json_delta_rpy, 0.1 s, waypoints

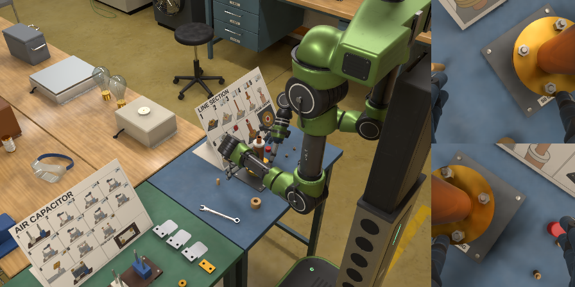R 414 -70 954, 23 20 -95, 64 -77 0, 126, tips 0 -75 146, 12 74 146, -12 74 147. L 411 86 953, 23 -20 -95, -65 -76 0, 126, tips 0 74 146, 12 -74 147, -12 -74 146. Base. Camera -354 1051 2200, 52 -54 -66, -74 -67 -4

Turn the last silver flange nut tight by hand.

{"right": {"position": {"x": -4.0, "y": -14.5, "z": 0.2}, "rotation": {"roll": 0.2, "pitch": 0.0, "yaw": -0.2}, "grip": 0.99, "thumb": {"thumb_x": 0.0, "thumb_y": -0.4, "thumb_z": -0.5}, "index": {"index_x": 0.0, "index_y": -0.1, "index_z": 0.1}, "middle": {"middle_x": 0.0, "middle_y": 0.1, "middle_z": -0.5}}, "left": {"position": {"x": 9.1, "y": -9.6, "z": -0.2}, "rotation": {"roll": -0.2, "pitch": 0.0, "yaw": 0.0}, "thumb": {"thumb_x": 0.0, "thumb_y": 0.5, "thumb_z": -0.3}, "index": {"index_x": 0.0, "index_y": 0.6, "index_z": -0.2}, "middle": {"middle_x": 0.0, "middle_y": 0.1, "middle_z": 0.1}}, "base": {"forward": 0.1, "left": 0.1, "turn_left": 0.0}}
